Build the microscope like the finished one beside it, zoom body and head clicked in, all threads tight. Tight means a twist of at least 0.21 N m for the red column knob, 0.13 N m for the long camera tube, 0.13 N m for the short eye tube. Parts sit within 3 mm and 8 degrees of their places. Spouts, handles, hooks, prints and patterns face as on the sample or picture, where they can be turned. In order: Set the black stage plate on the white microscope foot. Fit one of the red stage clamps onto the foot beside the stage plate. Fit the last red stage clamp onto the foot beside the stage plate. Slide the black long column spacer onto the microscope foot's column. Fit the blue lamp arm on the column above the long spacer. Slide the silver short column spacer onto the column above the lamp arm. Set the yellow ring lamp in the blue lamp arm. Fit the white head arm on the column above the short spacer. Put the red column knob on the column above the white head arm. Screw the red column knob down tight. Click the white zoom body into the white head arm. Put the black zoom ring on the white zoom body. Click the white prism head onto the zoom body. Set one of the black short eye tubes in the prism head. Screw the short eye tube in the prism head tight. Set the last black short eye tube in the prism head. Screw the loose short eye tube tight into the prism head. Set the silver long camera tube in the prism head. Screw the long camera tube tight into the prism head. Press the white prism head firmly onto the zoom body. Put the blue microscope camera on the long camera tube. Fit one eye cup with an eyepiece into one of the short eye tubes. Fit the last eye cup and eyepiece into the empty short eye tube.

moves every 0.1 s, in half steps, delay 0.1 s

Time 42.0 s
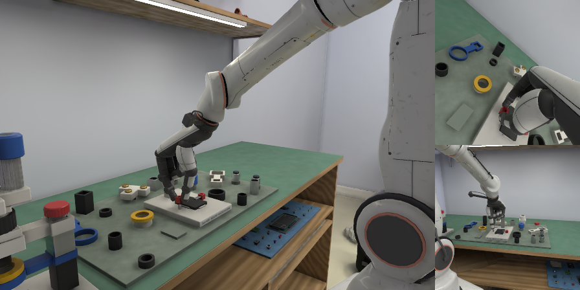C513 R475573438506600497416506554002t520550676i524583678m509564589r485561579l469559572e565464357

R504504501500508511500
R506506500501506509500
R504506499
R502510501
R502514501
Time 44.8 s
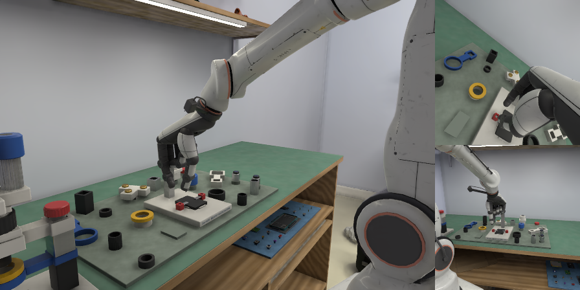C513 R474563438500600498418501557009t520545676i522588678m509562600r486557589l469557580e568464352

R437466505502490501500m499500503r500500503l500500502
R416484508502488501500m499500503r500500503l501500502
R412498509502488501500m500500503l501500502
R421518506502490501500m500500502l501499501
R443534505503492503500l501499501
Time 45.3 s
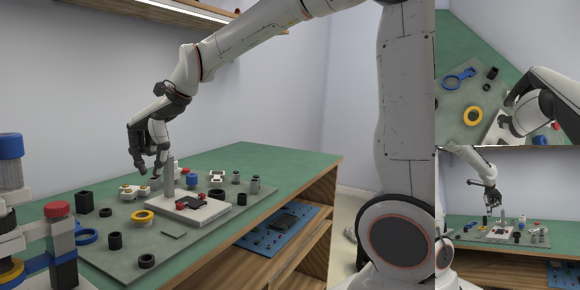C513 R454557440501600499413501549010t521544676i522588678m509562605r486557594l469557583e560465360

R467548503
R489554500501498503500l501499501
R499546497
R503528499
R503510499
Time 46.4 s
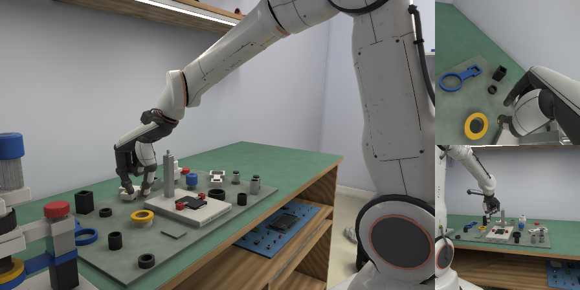C513 R447571440500600501411500546012t521543677i522591679m509562606r486557594l470556584e552467367

Rt501455501i506541501m497558567
Rt501457496i506534497m500576555
Rt500473495i509524495m502560522
Rm503534502
Rm502516499
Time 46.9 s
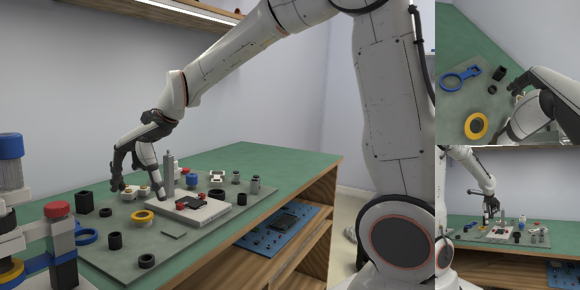C513 R447571440500600501411500546133t522487676i531643679m508637678r486557594l470556584e552467367

hold
Rm500503500
Rt500508501i500496500m500495500
Rt500514501i500491500m500489500
R500494500t500516501i501490500m500488500
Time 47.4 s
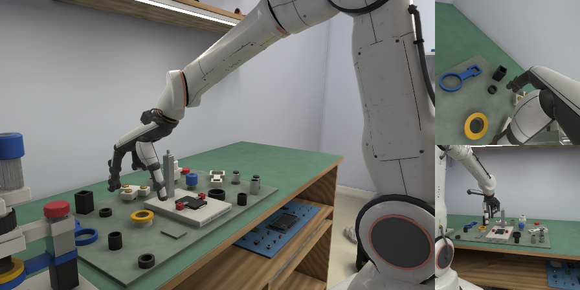C513 R447571440500600501411500546133t521489676i533642679m509646678r486557594l470556584e552467367

R497490501t500513500m500488500
R494488500t500513500i500493499m500488500
R491486501500498500500t500514500i500489500m500488500
R487484502t500514500i500489500m500488500
R482484502500496500500t500512500i500488500m500488500
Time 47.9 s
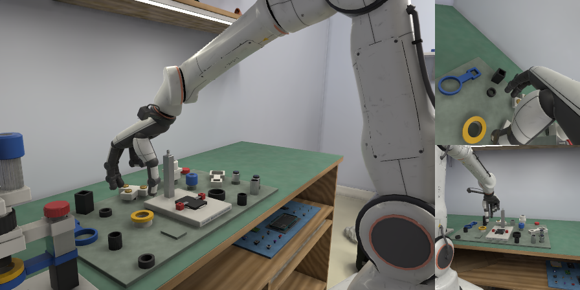C513 R445568441500600501411500545092t521513677i534627678m509626678r486557594l470555584e551467367

R478488503t500510500i500489500m500488500
R473490503499496502500t500509500i500488500m500488500
R470494502499496502500t500508500i500488500m500488500
R465496502500496500500t500508500i500488500m500488500
R461498503502494501500t500508500i500488500m500494500
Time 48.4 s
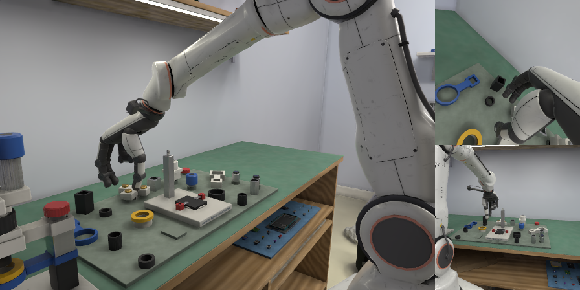C513 R437566441500600500409500542058t521528677i534608678m509606678r486557594l470555584e547468370

R461498503501494503500t500504499i500497499m500497499r500500499l500500499
R461496503499494502500t500498500i500499500m500499500l500500501
R461496503499494502500t500501500i500498500m500497500
R461498503501494503500t501511498i499493499m500495499r500500498l500500499
R463498504501496503500t500499500i500499500m500499500r500500499l500500499
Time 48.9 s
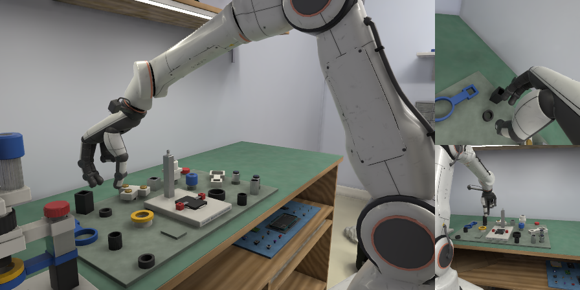C513 R426566442500600500407500537045t521533676i534600678m509600678r486557594l470555585e539472375

R464498504499496502500t500500501i500499500m500499500r500500501l501500500
R467498503500496500500t500510498i500494499m500494499r500501498l501500499
R470498502502496501500t500500501i500499500m500500501r500500501l500500501
R474496501501496503500i500502501
R478498501499496502500l500500501
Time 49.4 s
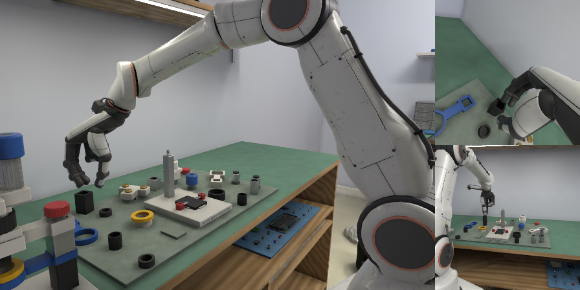C513 R416566443501600501405500533034t522540676i533595677m509596678r486557593l470556584e531476379

R482502502m500501500
R487504502501498503500
R491506501
R493506502
R497504501500500500500
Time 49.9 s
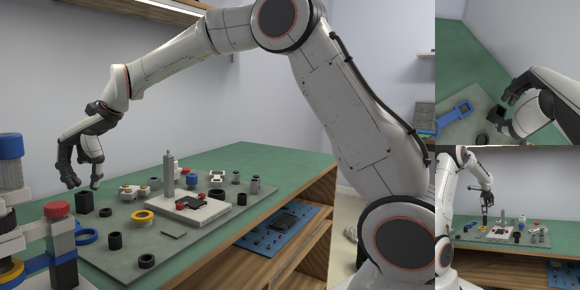C513 R411567444500600501405500531042t521535677i533598678m509598678r486557594l469556585e528479381

hold
R503498499
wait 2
R504504501
R504512501500498500500
R503522499
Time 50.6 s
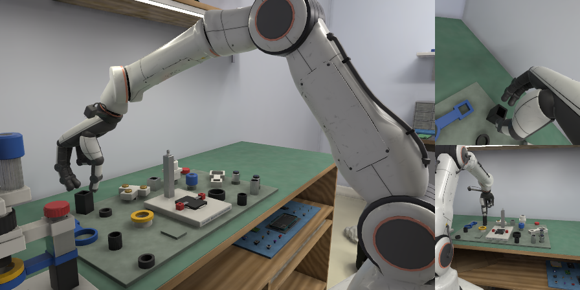C513 R411569444500600501405500530042t521535677i533598678m509598678r486557594l469556585e527479381

R503526499t500505500i500496500m500497500
R503520499t500507500i500494500m500495500
R502514501t500507500i500493500m500495500
Rt500506500i500494500m500495500
Rt500504499i500497499m500498499
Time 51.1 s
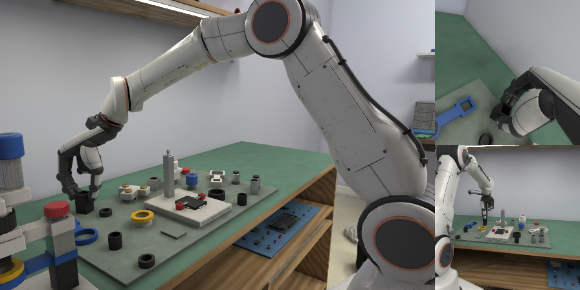C513 R411575444500600501404500530031t521541677i534592679m509593678r486557594l469556585e526480382

R504500499t501514496i499493498m500495498r500501497l501500497
Rt502522493i499490496m499491496r500500496l501501496
R503498499r500500496
R503488499t502522493i498488496m499490496r500500496l501501496
R506476500499498502500t502523493m500489496r500500496
R516454504499492502500i498487497r500501496l501501497
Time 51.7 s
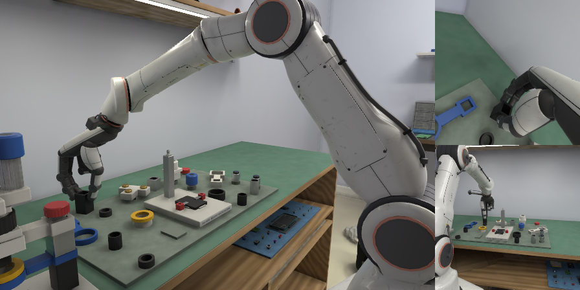C513 R411574444500600501404500530028t521543676i534592678m509592677r486557589l470557580e526480382

R527438508500484500500r500501496l500501497
R539422510500476500500r500501496l500501497
R550414514500468500500
R558410516500464500500r499501497l500501497
R562412518498462499500
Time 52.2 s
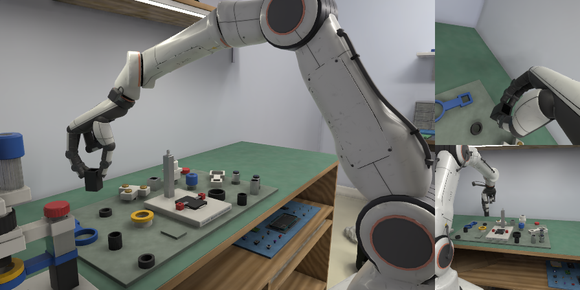C513 R419557446499600501401499512028t521543676i534591678m509592677r486558583l470558575e533477382

R562416518499462497500t502522493i498488496m499490496r499502498l500501498
R560426517499462497500
R560438515497462497500
R560454515497464497500t503523493r500502499
R560474517497464497500
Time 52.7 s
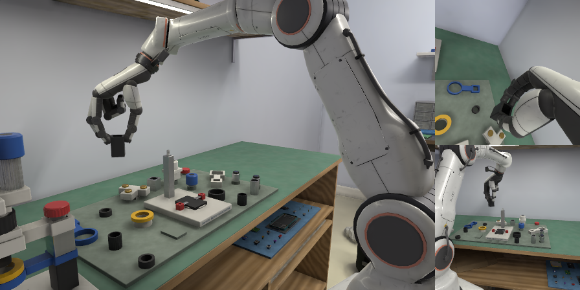C513 R435536451499600502403500476028t521543676i533591678m509592677r486560580l469559573e537477386

R562486516499462497500
R562496516499462497500
R560498515497462497500
R560500517497462497500
R560502517497462497500
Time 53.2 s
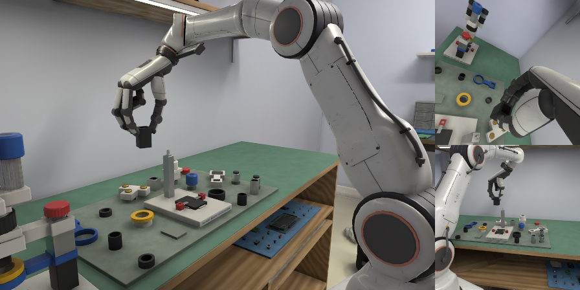C513 R452533455499600502417500444028t521543676i533591678m509592677r486561580l469559573e538480394

R555502513499466497500
R545506510499472496500
R531512507498480495500
R520516505497488497500
R510512501499494497500
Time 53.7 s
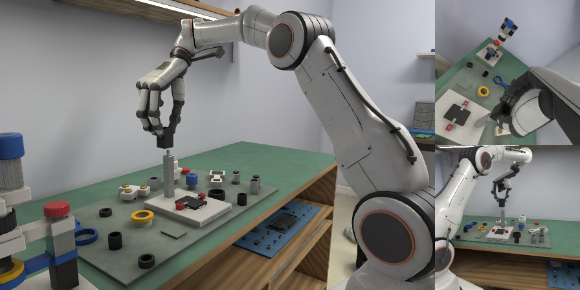C513 R464534459499600502437501423028t521543676i533591678m509592677r486561580l469559573e537485401

hold
hold
hold
R503504499499500497500
R502510501
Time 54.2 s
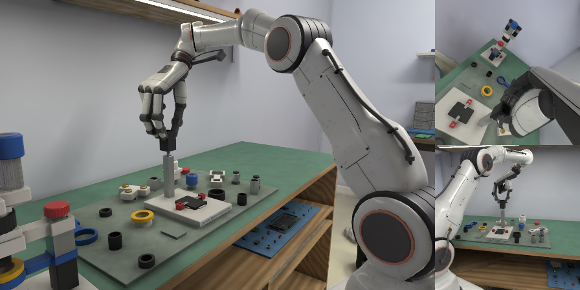C513 R465536459500600501439501421028t521543676i533591678m509592677r486561580l469559573e537486402

R502514501
R502516501
R503514499
R503514499
R503518499
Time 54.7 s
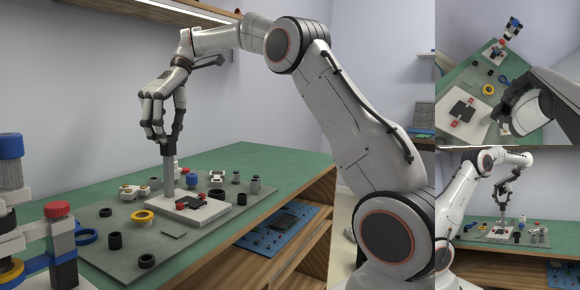C513 R465540460501600501439501421028t521543676i533591678m509592677r486561580l469559573e536486402

R503526499
R503544499
R503560499
R503568499
R503566499
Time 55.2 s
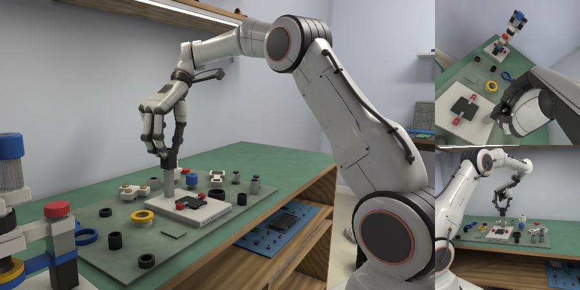C513 R465551460501600500439501421028t521543676i533591678m509592677r486561580l469559573e537486402

R503566499
R503564499
R503550499
R503532499
R503514499
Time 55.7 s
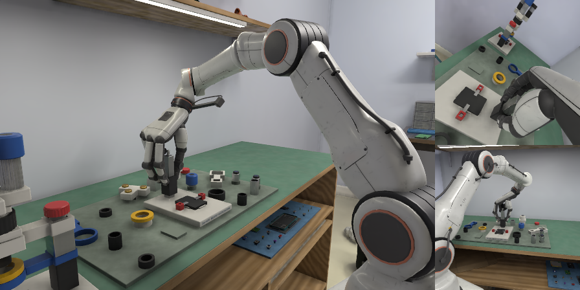C513 R465569460501600500439501421028t521543676i533591678m509592677r486561580l469559573e536487403

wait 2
Rt502518495i499490498m500492498
Rt500506498i500497499m500497499
Rt500499500i500501500m500501500
Rt500499500i500501500m500501500
Rt500499500i500502500m500502500
Rt500498500i500502500m500502500
Rt500497500i500504500m500504500
Ri500503500m500503500
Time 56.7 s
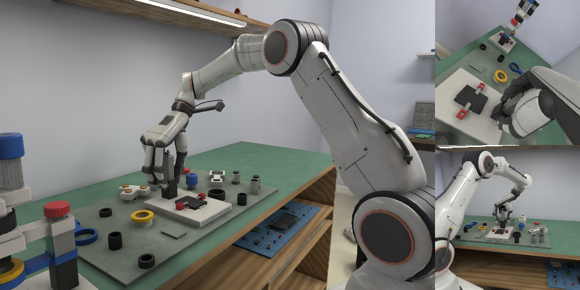C513 R465571460501600501439501421033t521540677i533594678m509595677r486561580l469559573e536487403

Rt500497500m500501500r500497504l501497504
Rr500498504l501496505
Rr500497509l501498508
Rl500499506
Rr500500505l501499504
